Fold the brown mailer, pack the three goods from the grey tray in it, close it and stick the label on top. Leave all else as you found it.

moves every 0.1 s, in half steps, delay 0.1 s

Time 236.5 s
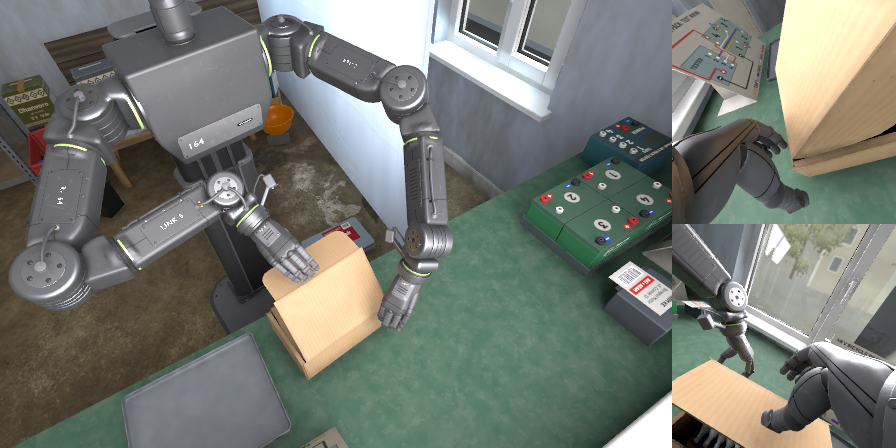C549 R471656363542591501557474422050t513509605i517571605m503571605r489571602l477573592e378620335 L514693358501597523557481580058t513496604i517425606m503425605r490425602l477423591e523607428

R493550511486500490500
R491552511483500486500
R492552509478500484500
R497550505478500484500
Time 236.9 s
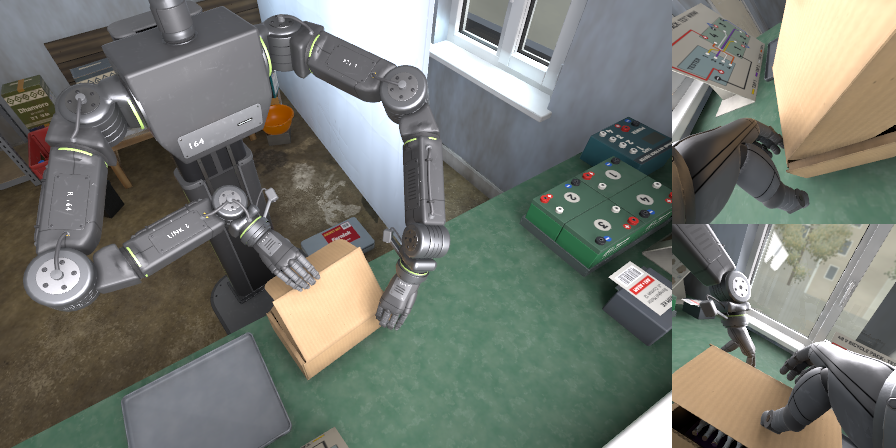C549 R470665364546588494556466424050t513508604i517571605m503571605r489571602l477573592e377627338 L513694359501597522557481580058t513496604i517425606m503425605r490425602l477423591e523607429

R502548499479500486500e485554528
R506548494483500486500t499501500e480554531
R507546489489500491500e478550532
R505544490489500493500e481546533
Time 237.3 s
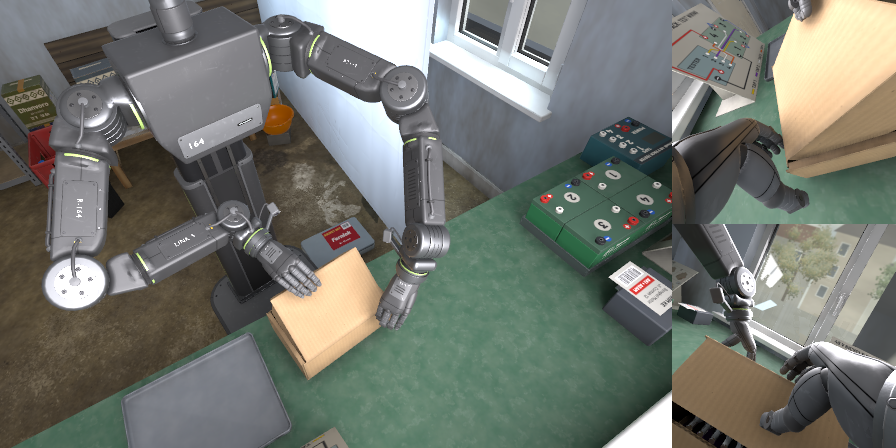C549 R470674364554582484552452429052t513506604i517571605m503571605r489571602l477573592e374636343 L513694359501597522557481580058t513496604i517425606m503425605r490425602l477423591e523607429

R497538499484502488500t499503500e476552539
R491534511473502481500t499504500e473558548
R485528519468500477500e472558553
R484522522470500476500t498504500e475550549
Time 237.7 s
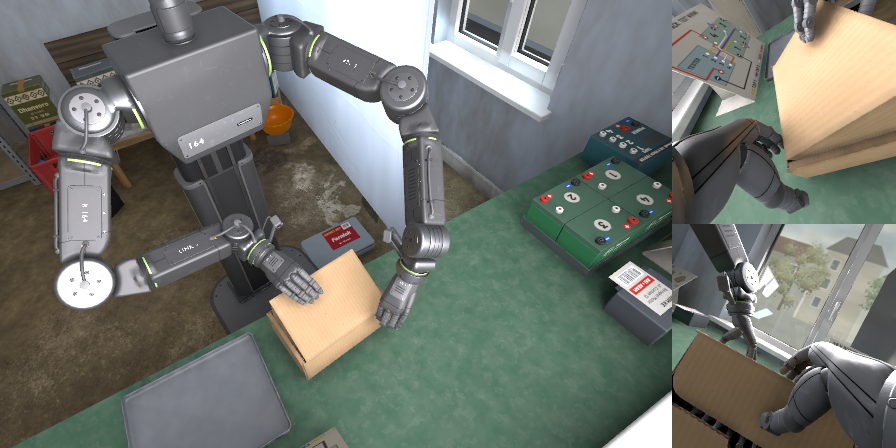C549 R470681364559577476548442434052t513506604i517571605m503571605r489571602l477573592e370645350 L513694359501597522557481580058t513496604i517425606m503425605r490425602l477423591e523608429

R488514516480500483500e485532532
Rt498503500e495514516
hold
hold
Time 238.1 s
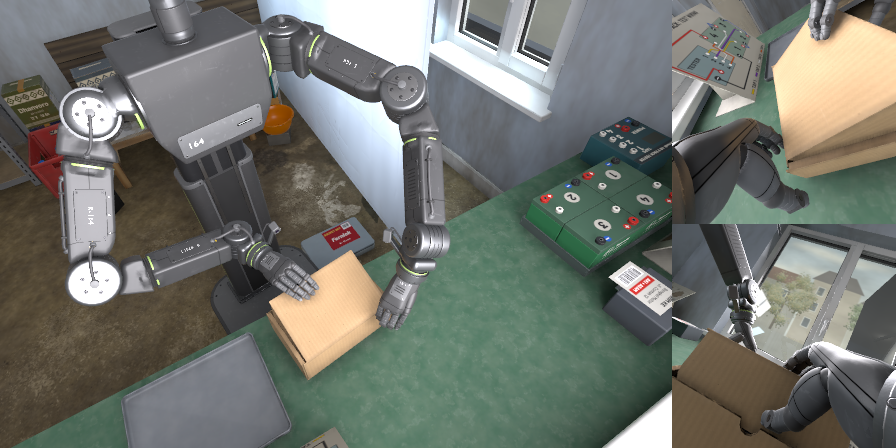C549 R469683366567566466541429443050t513508604i517571605m503572605r489572602l477573592e367652356 L513694359501597522557481580058t513496604i517425606m503425605r490425602l477423591e523608429

R499500498498500501500m501498500r500498500
hold
hold
R498496501511500509500m500498500e492502502
R498492501524500518500t498502501
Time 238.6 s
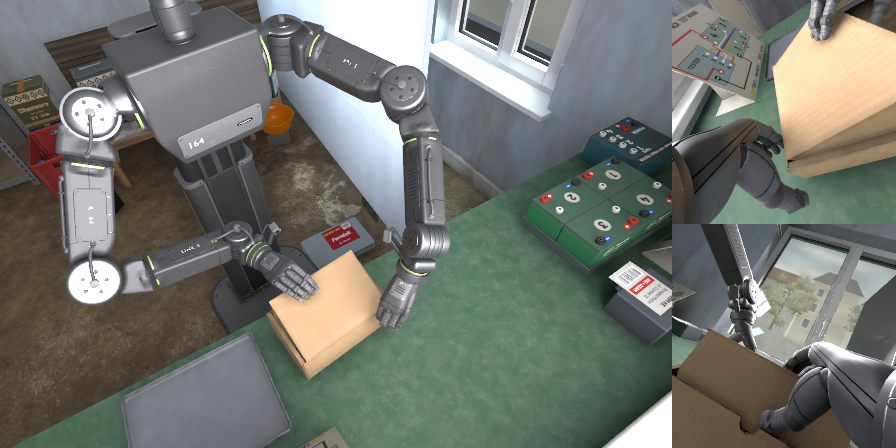C549 R469683366567566466542429443050t513508604i517571605m504571605r489572602l477573592e367651356 L513694359501597522557481580058t513496604i517425606m503425605r490425602l477423591e523607429

R496490501532500523500e488494495
R496488501535500525500t499502500e496488489
R497490503535500525500t501499500r500497500e503482482
R495492504535500525500e512478477
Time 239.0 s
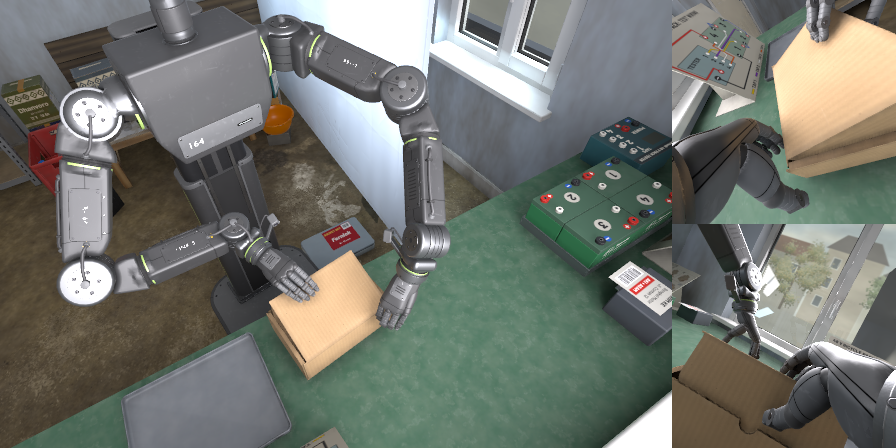C549 R468682366556580481551448431048t511510605i517571605m504571605r490572602l477573592e365651355 L513694359501597522557481580058t513496604i517425606m503425605r490425602l477423591e523607429

R495494504535500527500m499497500
R494498506535500527500m499497499r500497499 L499498503
R493506511535500527500
R490518514535500525500t500499499
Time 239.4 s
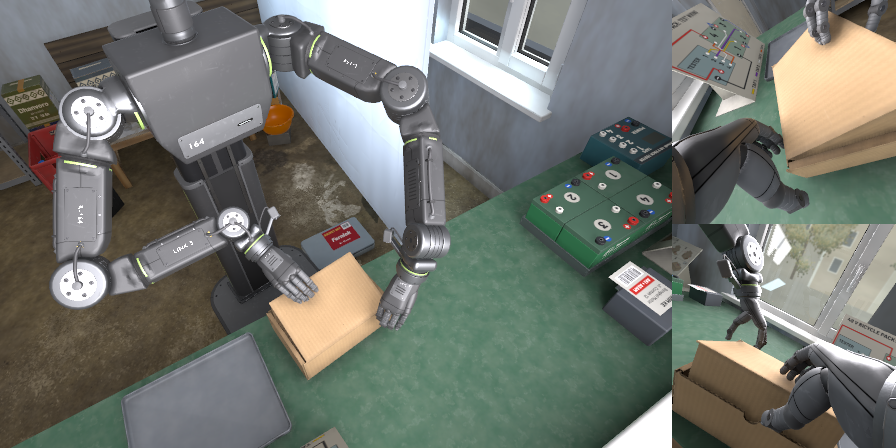C549 R467682368542591500557473422050t512509605i517571605m503571605r490571602l477573592e367647351 L513694359501597522557481580058t513496604i517425606m503425605r490425602l477423591e523607429

R490528516529500520500r500497500
R490534514521500514500
R492532509m500501500
R495526506m500502501r500497501
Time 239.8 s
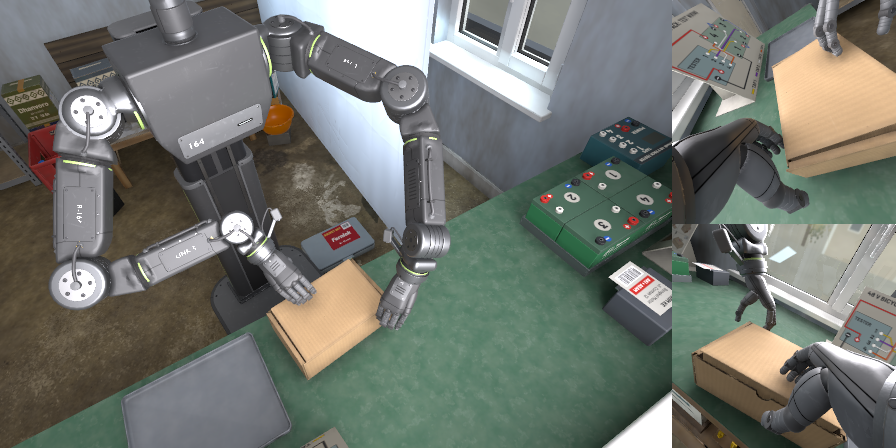C549 R465687370531594515559493420049t512508604i517571605m503569605r490571601l477573592e368646350 L513694359501597522557481580058t513496604i517425606m503425605r490425602l477423591e523607429

hold
R499506503
Re505496496
Rr499498500
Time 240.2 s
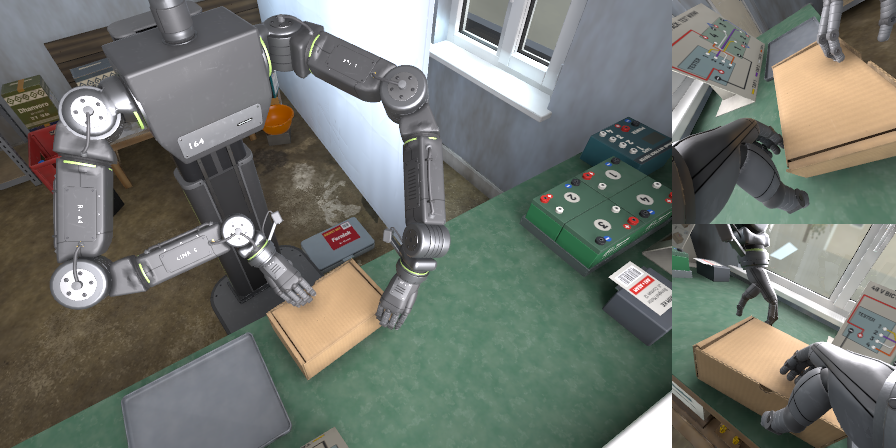C549 R465689371531594515559494420050t512508604i517571605m503571605r490571602l477573592e368647351 L513694359501597522557481580058t513496604i517425606m503425605r490425602l477423591e523607429

hold
hold
R494478500498496501500r499499501 L510470497
R487454498494492502500 L522442495
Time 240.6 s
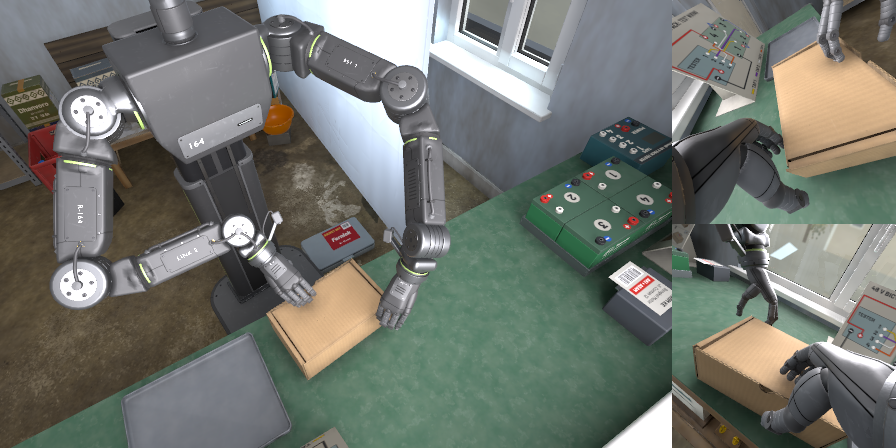C549 R465689371531594515559494420050t512508604i517571605m503571606r490570602l477573592e368646351 L513694359501597522557481580058t513496604i517425606m503425605r490425602l477423591e523607429

R475444493484482503500r500501500 L534416517
R465450490478474503500 L541408544498500501500e536436556
R459458488472468504500 L541406571496498501500
R457460488470466505500r500501500 L533412586492494502500
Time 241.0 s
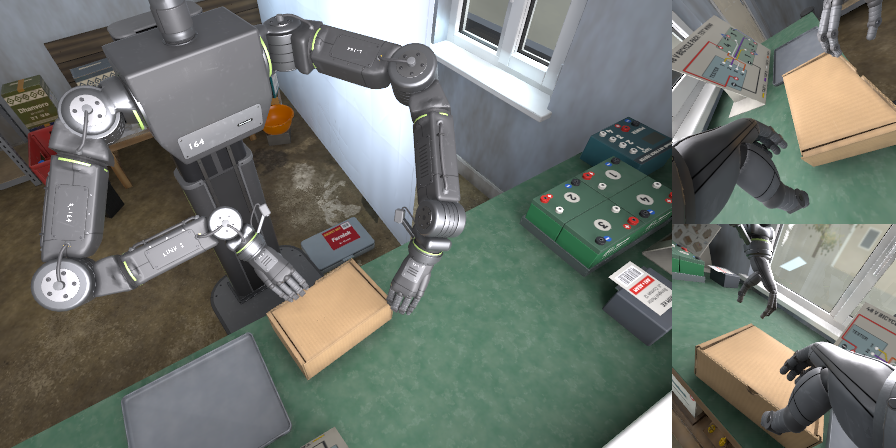C549 R460680369528596509569487428050t512508604i517571605m503571606r489570602l477573592e365641347 L520680362501598521556482580058t513496604i517425606m503425605r490425602l477423591e527600434

R454460487470466505500 L509436598484486503500e544462635
R454462485472466504500 L483460601474480504500
R454464479474464504500 L460484602466474506500e524502658
R453470469478462505500e434428489 L448496598465474509500e511520651
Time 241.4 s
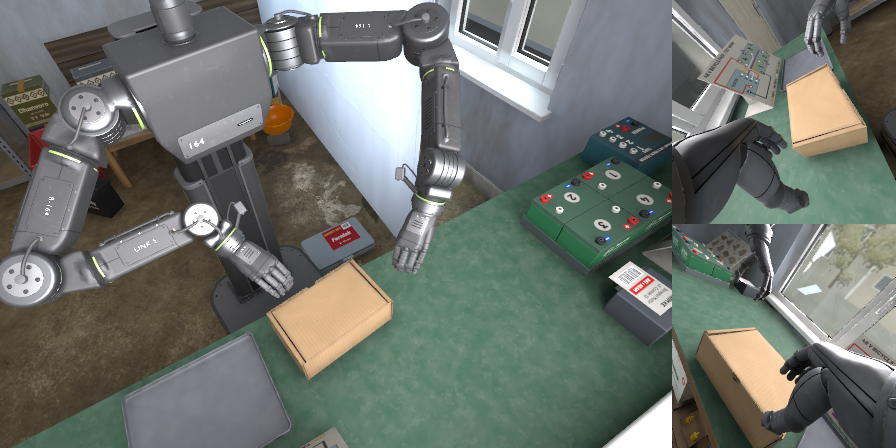C549 R452673366524597497583478448050t512508604i517571605m503571606r489571602l477573592e356632344 L521669379499600509549492587058t513496604i517425606m503425605r490425602l477423591e535591457

R450478455485460505500e427414493 L443502593463472509500e497534647
R450486438490458507500e425412502 L445504586465474509500e485540634
R450494425497456509500e431416507 L458502559475484506500e485530593
R450496419500456508500e446420508
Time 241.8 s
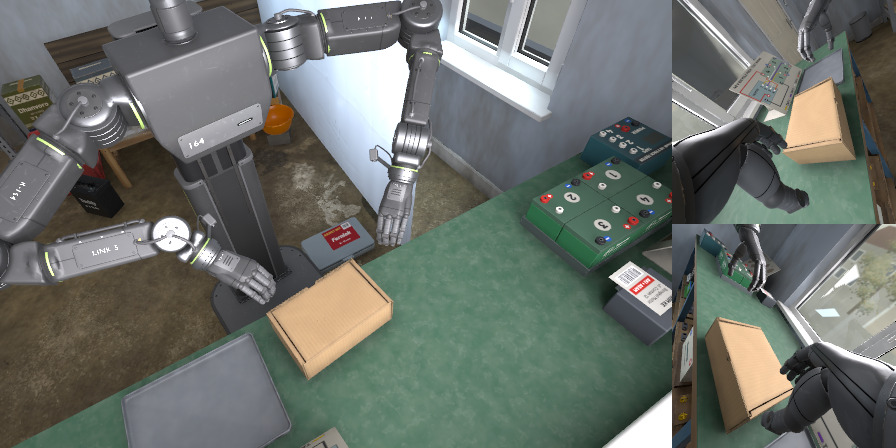C549 R443670357521597493594477474050t512508604i517571605m503571606r489571602l477573592e343618342 L512669395495599486533515593058t513496604i517425606m503425605r490425602l477423591e536595484

R453496416504458507500
R458496417504462507500 L497500499
R471494440501474504500
hold
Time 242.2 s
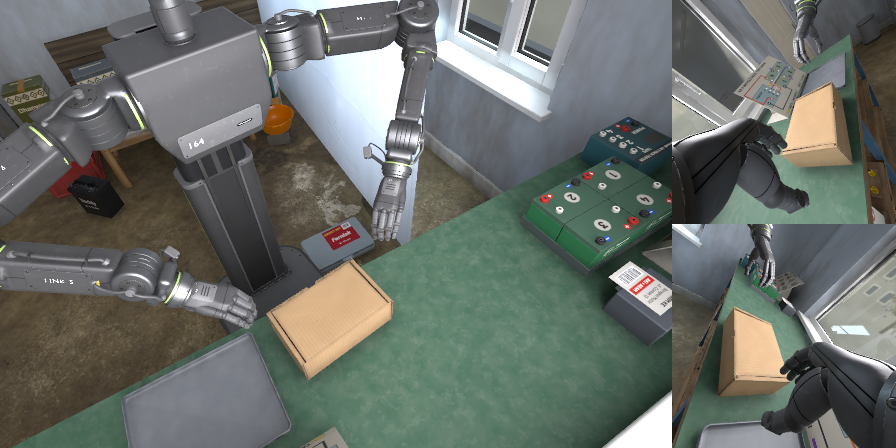C549 R435670342517598500598483499050t512508604i517571605m503571606r489571602l477573592e335605344 L510669396495598483532518593058t513496604i517425606m503425605r490425602l477423591e535597490

R494498494500496500500
hold
hold
hold
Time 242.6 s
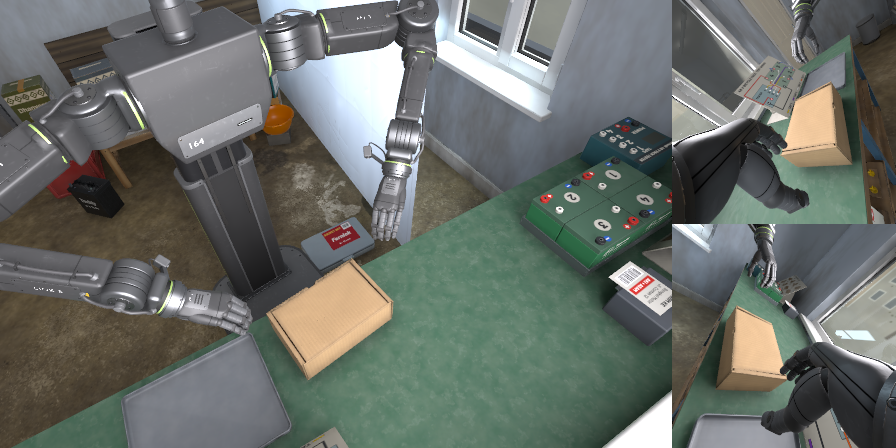C549 R434669340518598500598482502050t512508604i517571605m503571606r489571602l477573592e334603344 L510669396495598483532518593058t513496604i517425606m503425605r490425602l477423591e534597490

hold
L496498499
L489500497500502500500
L478500490499508498500e502510487
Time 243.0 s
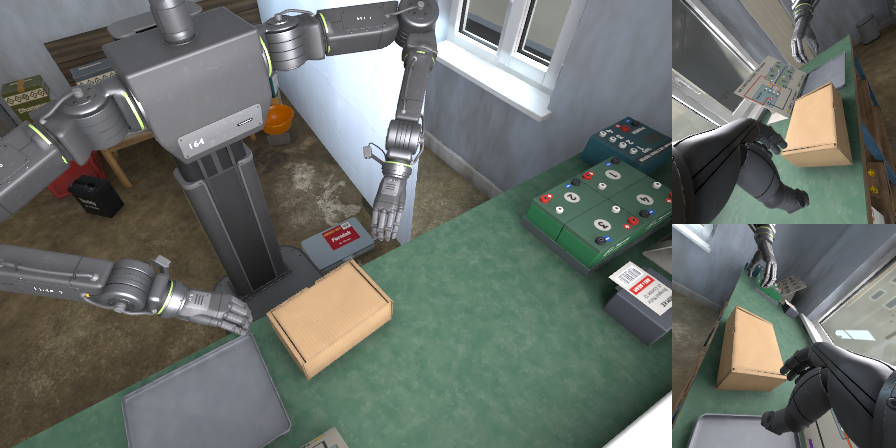C549 R434669340517598500598483502050t512508604i517571605m503571606r489571602l477573592e334603344 L510669396495598483532517593058t513496604i517425606m503425605r490425602l477423591e534597490

L466500483499514496500e504518480
L452500475497518497500e505526467
L438500469495522497500e505534461
L424498463491526497500e503544457
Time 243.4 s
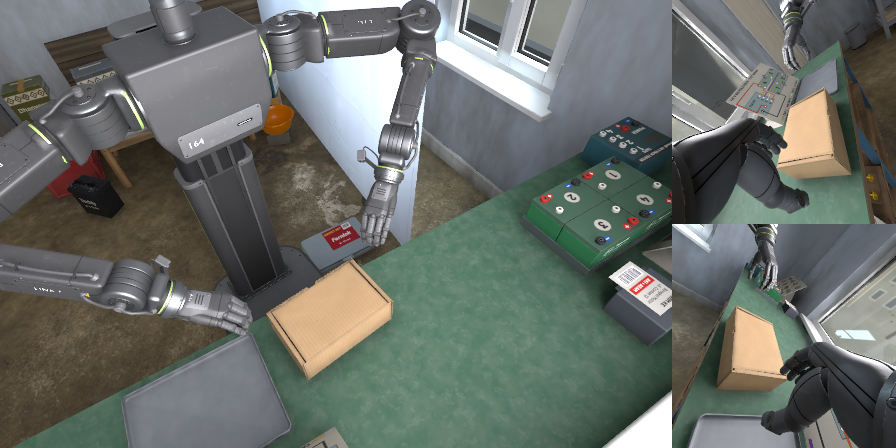C549 R434669340517598500598483502050t512508604i517571605m503571606r489571602l477573592e334603344 L504669392495598483541518590058t513496604i517425606m503425605r490425602l477423591e535600486

L412494458489528497500e500558454
L402488455485526500500e494572454
L398480454480524504500e486584456
L400474453477520507500e476598463
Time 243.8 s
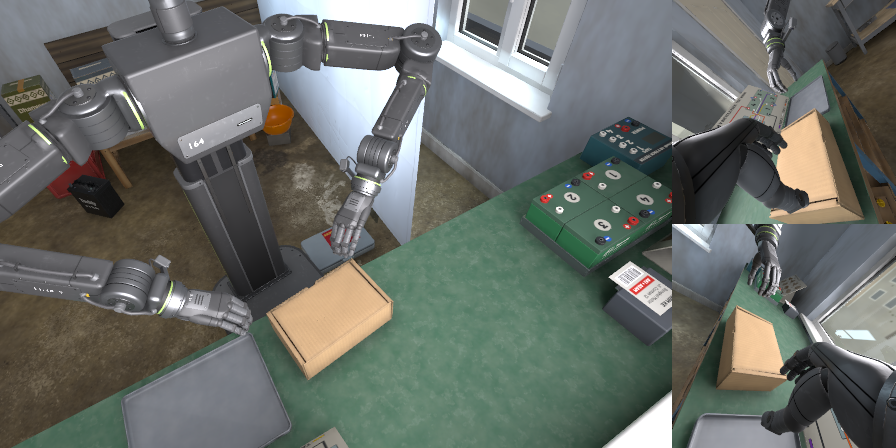C549 R434669340517598500598483502050t512508604i517571605m503571606r489571602l477573592e334603344 L488668384493597477555523580058t513496604i517425606m503425605r490425602l477423591e535609478

L408466453474512510500e466608471
L425458454471502513500e453616483
L448452453469490516500e438622496
L481450453467478516500e423624509
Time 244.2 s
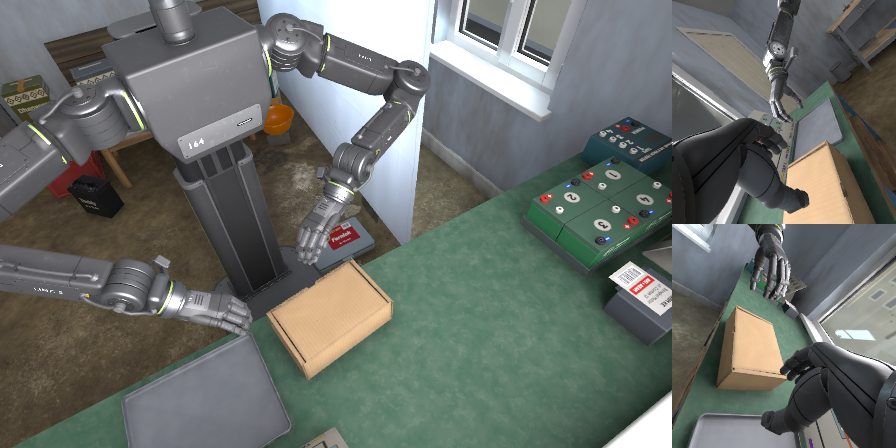C549 R433669340517598500598483502050t512508604i517571605m503571606r489571602l477573592e334603344 L472662375485592463558539572058t513496604i517425606m503425605r490425602l477423591e530628472

L519450454466464519500e410622521
L562458462469450520500e397616534
L600474478472436519500e388606543
L630496500478428517500e379590550
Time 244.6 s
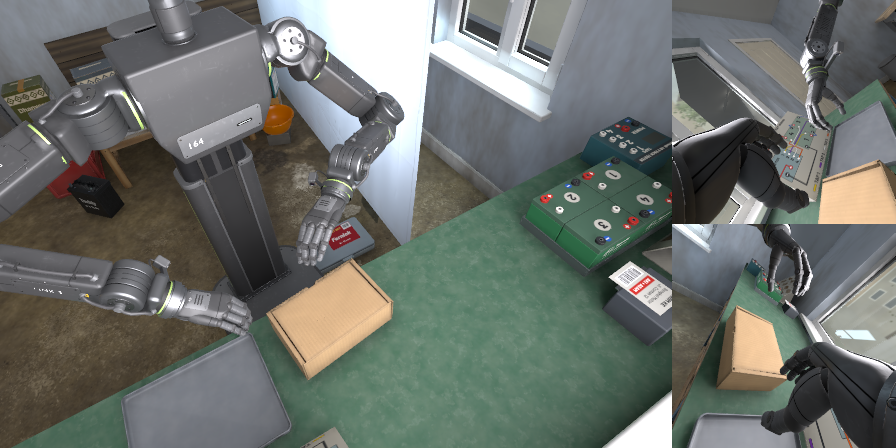C549 R433669340517598500598483502050t512508604i517571605m503571606r489571602l477573592e334602344 L476653366485581443535558573058t513496604i517425606m503425605r490425602l477423591e515649475

L647520528486424515500e377576555
L653542555495424512500e377558557
L646560579503428510500e385544554
L631568593509434508500e394530550
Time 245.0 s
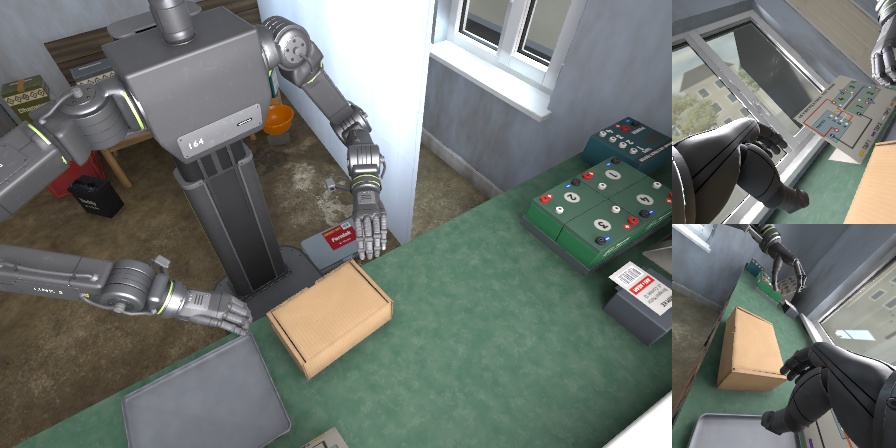C549 R433669340517598500598482502050t512508604i517571605m503571606r489571602l477573592e334603344 L503657371506576435495565576058t513496604i517425606m503425605r490425602l477423591e494663485

L610566598512442505500
L585558591513452502500
L559544576511464501500
L537528551508476500500
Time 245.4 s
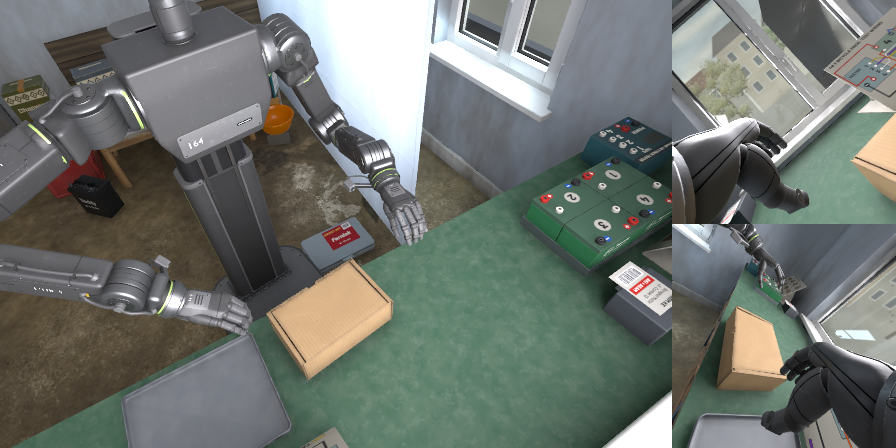C549 R433669340517598500598483502050t512508604i517571605m503571606r489571602l477573592e334602344 L523668388523581445467559573058t513496604i517425606m503425605r490425602l477423591e478667494

L518514526
hold
hold
hold
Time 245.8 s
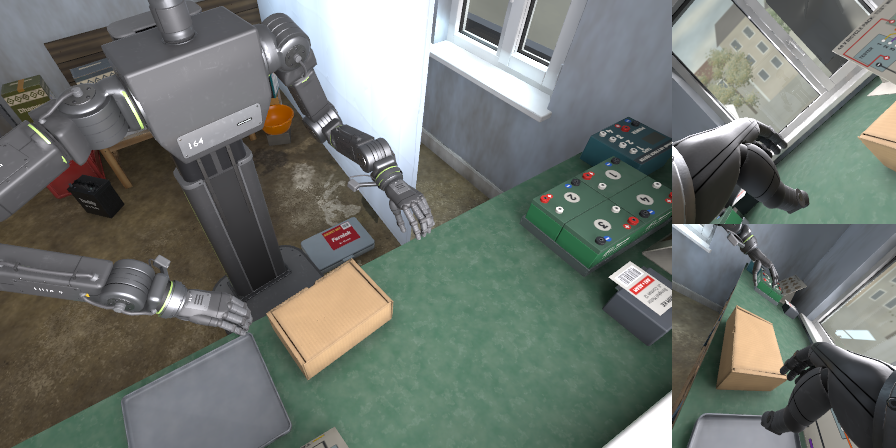C549 R434669340517598500598483502050t512508604i517571605m503571606r489571602l477573592e335602343 L527672393527582450461557572058t513496604i517425606m503425605r490425602l477423591e474667497

hold
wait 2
B501500503
B502500509
B503499517
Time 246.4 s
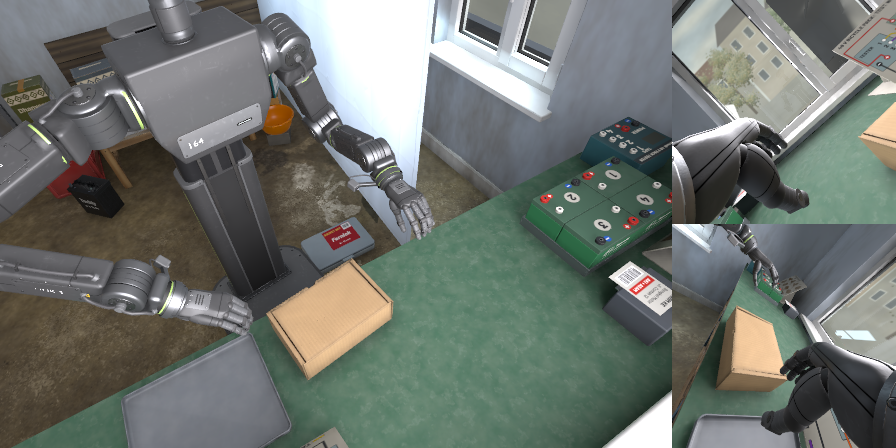C549 R434669340518598500598482502050t512508604i517571605m503571606r489571602l477573592e335602343 L527671394528582450461557572058t513496604i517425606m503425605r490425602l477423591e473667496

B504499524
B505499532
B506499539
R501498504 B508498546
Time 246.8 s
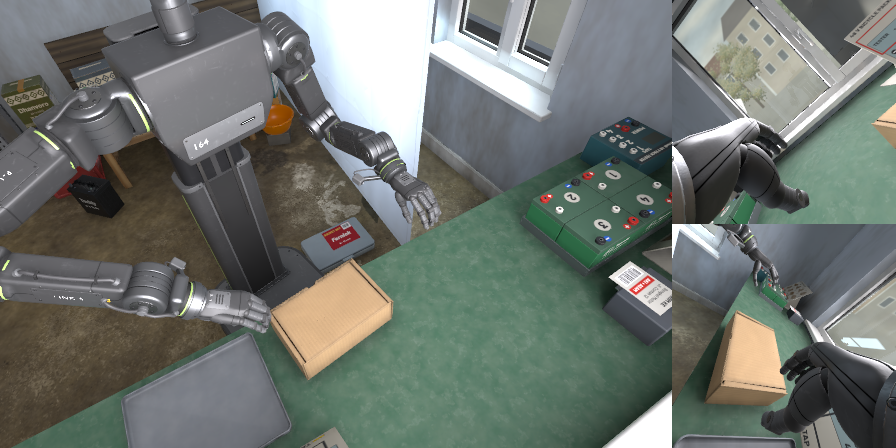C549 R444669341517598502598483510050t512508604i517571605m503571606r489571602l477573592e344602337 L532671402532582452455557569058t513496604i517425606m503425605r490425602l477423591e471667499

B509498552
B510498558
B511499563
B512499568
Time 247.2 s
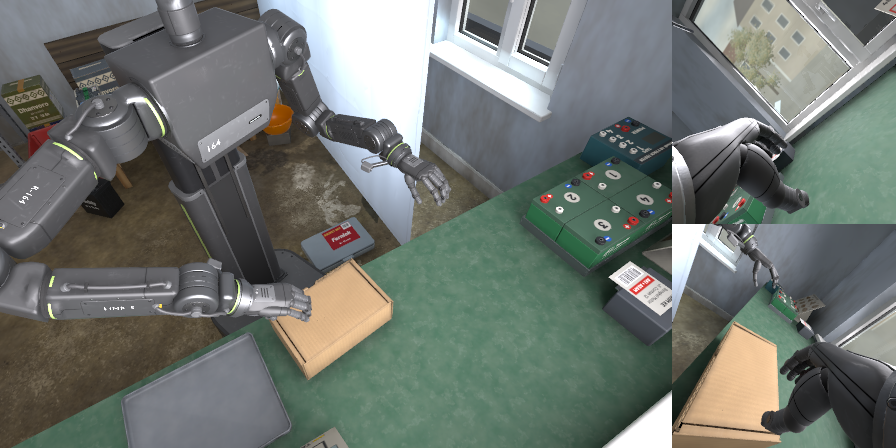C549 R464669345517598505595483526050t512508604i517571605m503571606r489571602l477573592e364603325 L541671419539582458444557560058t513496604i517425606m503425605r490425602l477423591e465667505

B512498573
B513498576
B514498579
B514498581
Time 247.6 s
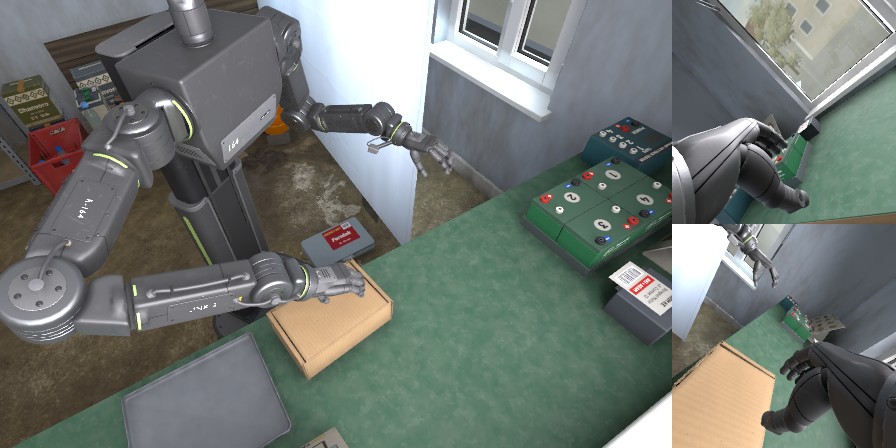C549 R490669356515598508587483547050t512508604i517571605m503571606r489571602l477573592e396602314 L548671445547582468432557546058t513496604i517425606m503425605r490425602l477423591e455667512

B514498583
B514498583
B514498583
B514498583
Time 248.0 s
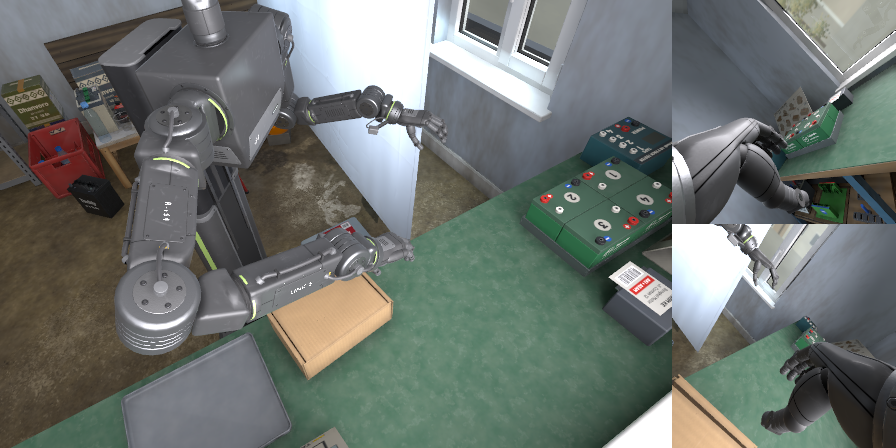C549 R515669374513598512572483567050t512508604i517571605m503571606r489571602l477573592e434602310 L549671475554582480423557528058t513496604i517425606m503425605r490425602l477423591e443667517

B514498582
B514498579
B513498576
B512498573
